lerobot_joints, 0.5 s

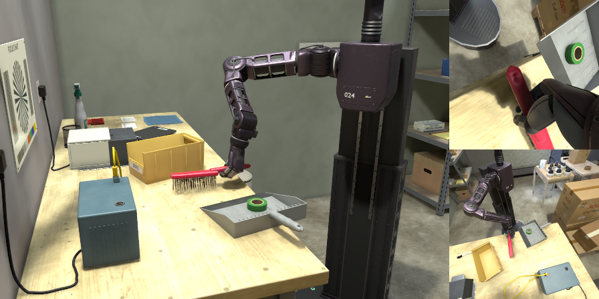R joints 81 67 -118 111 52 -60 -12, 396 -351 42, -1 -71 -70, 40 64 -66, 2, tips 13 24 103, 18 39 104, 3 38 103, -11 44 101, -23 48 90. Torso joints 802. Camera 1487 415 556, -78 -55 -30, -58 82 0
{"j1.pos": 81.5, "j2.pos": 67.3, "j3.pos": -117.9, "j4.pos": 111.0, "j5.pos": 51.9, "j6.pos": -59.7, "j7.pos": -11.9, "grip.pos": 2, "thumb_x.pos": 12.7, "thumb_y.pos": 23.8, "thumb_z.pos": 103.1, "index_x.pos": 17.9, "index_y.pos": 39.1, "index_z.pos": 103.7, "middle_x.pos": 3.0, "middle_y.pos": 37.6, "middle_z.pos": 102.5, "ring_x.pos": -10.7, "ring_y.pos": 44.2, "ring_z.pos": 101.3, "little_x.pos": -23.5, "little_y.pos": 47.6, "little_z.pos": 90.3, "t1.pos": 802.4}

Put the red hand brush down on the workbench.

{"j1.pos": 81.4, "j2.pos": 67.3, "j3.pos": -118.0, "j4.pos": 111.1, "j5.pos": 51.5, "j6.pos": -59.7, "j7.pos": -11.6, "grip.pos": 87, "thumb_x.pos": 12.9, "thumb_y.pos": -6.3, "thumb_z.pos": 103.9, "index_x.pos": 16.5, "index_y.pos": 78.0, "index_z.pos": 105.1, "middle_x.pos": 3.5, "middle_y.pos": 76.8, "middle_z.pos": 105.0, "ring_x.pos": -10.7, "ring_y.pos": 77.7, "ring_z.pos": 102.3, "little_x.pos": -23.9, "little_y.pos": 77.9, "little_z.pos": 90.5, "t1.pos": 802.4}
